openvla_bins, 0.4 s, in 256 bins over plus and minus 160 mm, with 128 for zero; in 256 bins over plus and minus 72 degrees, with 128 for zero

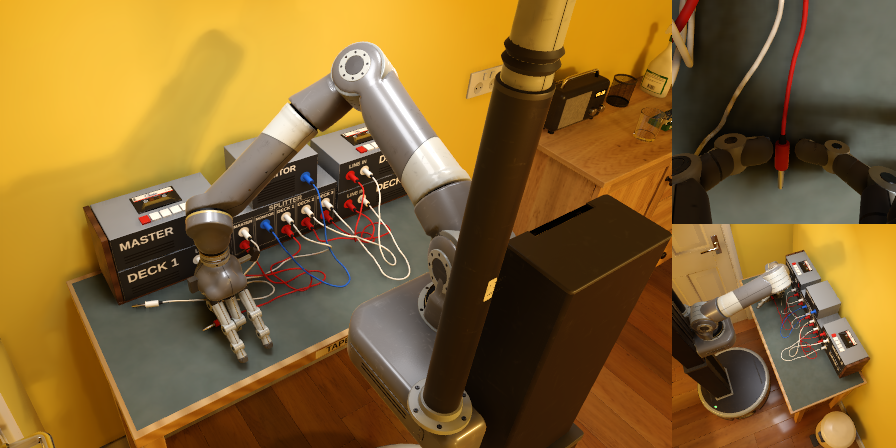R -244 211 1296, 0 81 59, 63 46 -63, 20, tips 0 -22 157, 30 125 157, 0 21 160, -30 125 157. Camera 996, 4 -78 -63

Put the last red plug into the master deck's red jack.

128 128 128 128 128 128 15 128 133 129 128 128 128 128 124 128 128 128 128
